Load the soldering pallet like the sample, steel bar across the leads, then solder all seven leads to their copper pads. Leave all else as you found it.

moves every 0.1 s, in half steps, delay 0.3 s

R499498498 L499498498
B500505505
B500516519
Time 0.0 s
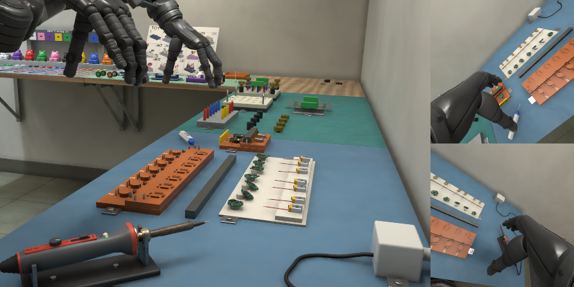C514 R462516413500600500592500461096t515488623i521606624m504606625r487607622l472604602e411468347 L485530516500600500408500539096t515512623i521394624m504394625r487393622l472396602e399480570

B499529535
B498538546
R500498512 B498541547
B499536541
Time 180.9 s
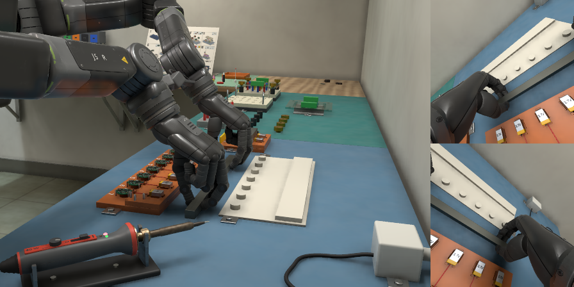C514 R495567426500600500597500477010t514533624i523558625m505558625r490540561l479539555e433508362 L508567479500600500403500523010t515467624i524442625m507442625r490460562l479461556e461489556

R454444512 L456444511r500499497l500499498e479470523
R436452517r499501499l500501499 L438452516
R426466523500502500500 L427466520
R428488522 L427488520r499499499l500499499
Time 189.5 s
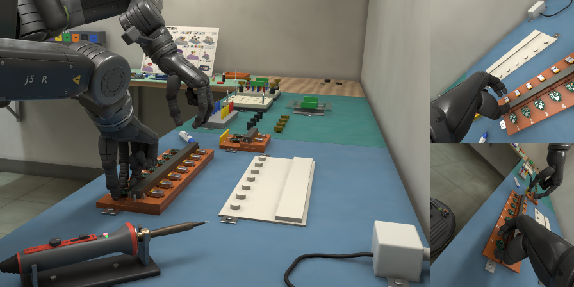C514 R463564430500600500523499597030t515524624i524570626m506568626r490540566l479539559e416507343 L487547486500600500403500523022t515472624i524435625m506435626r490460566l479461559e450480568

R499498503
Rm500504501
R497498499
R495496496m500505501
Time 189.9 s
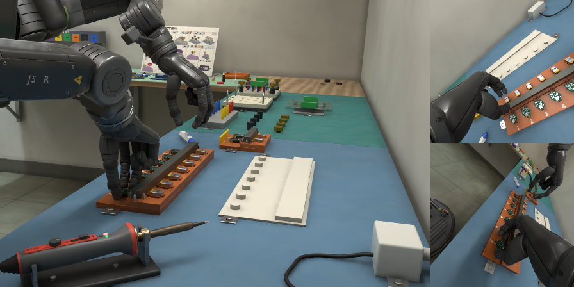C514 R464564431500600501523499597029t515524624i524570626m507567625r490540566l479539559e416508344 L487547486500600500403500523022t515472624i524435625m506435626r490460566l479461559e450480568

R495488496m500505501
R496480497m500504501
R498470497m500500501e500480500
R498466497m500498500
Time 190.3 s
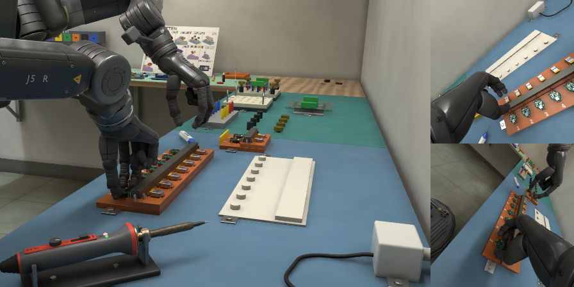C514 R463564431500600501523499597031t515524624i524570626m506570625r490540566l479539559e416507343 L487547486500600500403500523022t515472624i524435625m506435626r490460566l479461559e450480568

R499474498
Rm500498499
hold
hold
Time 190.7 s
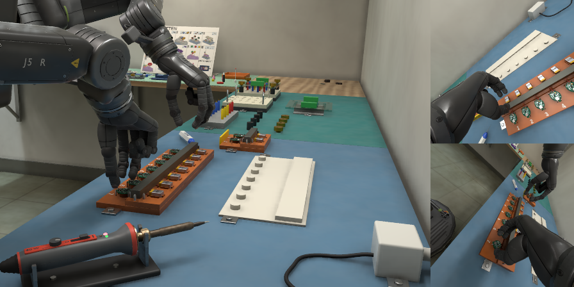C514 R463558430500600500523500597031t515524624i524570626m506571626r490540566l479539559e416504343 L487547486500600500403500523022t515472624i524435625m506435626r490460566l479461559e450480568

hold
R490512503
R487526505
R488528502
R493522499
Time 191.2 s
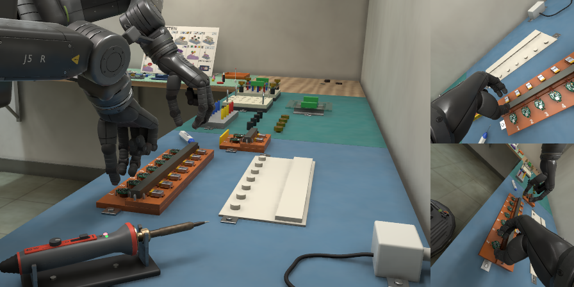C514 R463558430500600500523500597030t515524624i524570626m506569625r490540566l479539559e416504343 L487547486500600500403500523022t515472624i524435625m506435626r490460566l479461559e450480568

R496512497
R499506498
R499500498
hold
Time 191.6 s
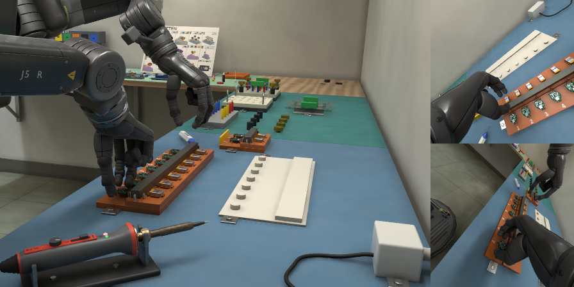C514 R461564431500600500523500597030t515524624i524570626m506569625r490540566l479539559e415506343 L487547486500600500403500523022t515472624i524435625m506435626r490460566l479461559e450480568

R498498497
hold
hold
hold
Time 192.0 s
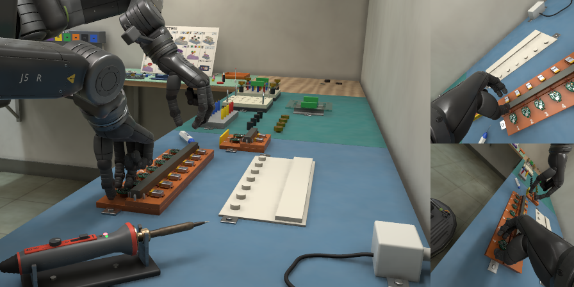C514 R462564430500600500523500597030t515524624i524570626m506569625r490540566l479539559e415507343 L487547486500600500403500523022t515472624i524435625m506435626r490460566l479461559e450480568

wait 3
R497498499
R498498497
hold
hold
R499496503
R498494505
